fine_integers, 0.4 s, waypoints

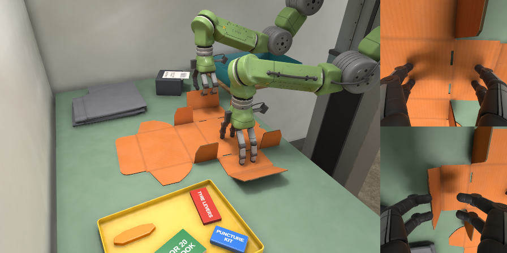R 449 -181 73, 0 7 -100, 0 100 7, 42, tips 18 -27 129, 18 31 131, -18 31 131, -18 -28 129. L 447 103 16, 0 0 -100, 0 100 0, 121, tips 19 69 146, 18 -68 147, -18 -69 146, -18 68 146. Base. Camera 806 719 540, -27 -80 -54, -95 32 0
44855,-18112,7339,23,31349,1111,4189,1845,-2706,12869,1842,3083,13064,-1842,3090,13058,-1842,-2811,12862,44654,10295,1551,-48,31383,-38,12125,1885,6885,14609,1842,-6840,14657,-1842,-6872,14613,-1842,6841,14630,0,0,0

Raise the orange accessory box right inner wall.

44977,-22993,6777,-29,31337,2299,4496,1845,-2982,13020,1842,3057,13048,-1842,3063,13044,-1842,-3009,12997,44296,10559,-64,-149,31448,103,12250,1931,6951,14574,1842,-6850,14697,-1842,-6865,14613,-1842,6728,14645,-1,33,5
